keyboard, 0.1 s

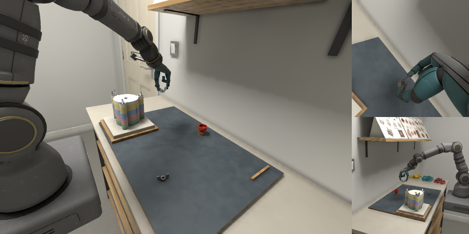R -47 195 676, 0 100 -1, 73 0 68, 21, tips 13 17 104, 12 62 105, 5 37 53. Base. Camera 409, 2 45 90, 100 -5 0

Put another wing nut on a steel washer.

> a22 f1 w7 q6 x15
